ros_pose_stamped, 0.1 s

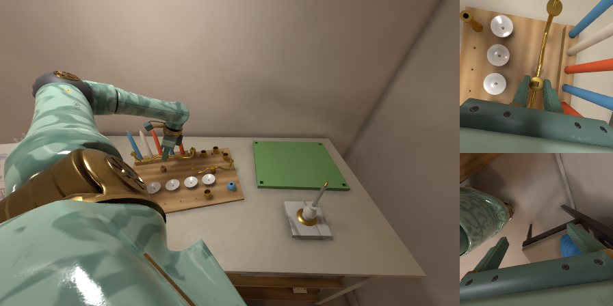R 304 -399 772, 0 0 -100, 58 -82 0, 110. L 247 648 917, -36 23 -91, 55 83 0, 25. Base. Head 50 41. Camera 117 65 1390, 48 58 -66, 77 -64 0
right_pose: {position: {x: 0.3039, y: -0.3989, z: 0.7716}, orientation: {x: 0.953, y: 0.304, z: 0.001, w: 0.000}}
right_gripper: {position: 0.1100}
left_pose: {position: {x: 0.2466, y: 0.6479, z: 0.9175}, orientation: {x: -0.281, y: -0.935, z: -0.061, w: 0.209}}
left_gripper: {position: 0.0247}
base: {forward: 0.0000, left: 0.0000, turn_left: 0.000}
head: {pan: 0.874, tilt: 0.717}

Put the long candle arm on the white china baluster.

right_pose: {position: {x: 0.3039, y: -0.3991, z: 0.7716}, orientation: {x: 0.953, y: 0.304, z: 0.001, w: 0.000}}
left_pose: {position: {x: 0.2663, y: 0.6243, z: 0.9361}, orientation: {x: -0.358, y: -0.908, z: -0.074, w: 0.205}}
left_gripper: {position: 0.0154}
base: {forward: 0.0001, left: 0.0000, turn_left: 0.000}
